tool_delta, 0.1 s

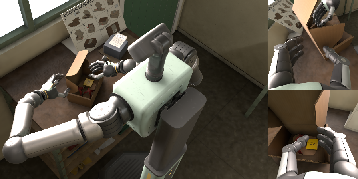R -125 1399 1103, -90 43 10, 13 4 99, 23, tips 0 -21 145, 23 19 147, 0 20 147, -23 21 147. L -267 1354 977, 48 43 76, 64 42 -64, 56, tips 0 38 145, 23 -36 147, 0 -36 146, -23 -36 147. Base. Camera 2348, 7 81 58, 100 -8 0

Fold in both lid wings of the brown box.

R501502498500500500499t500500500i500499500m500500500r500501500 L499501499500500500499t500499500i500500500m500500500r500500500
